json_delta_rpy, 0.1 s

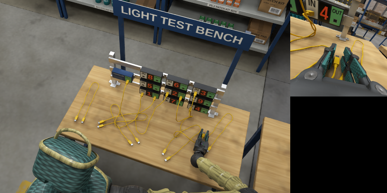R 682 -607 853, 93 -21 -29, -22 -97 0, 25. Base. Camera -191 -264 2591, 54 4 -84, 11 -99 3

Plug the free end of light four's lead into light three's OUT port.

{"arm": {"position": {"x": -3.8, "y": 1.6, "z": 0.1}}}
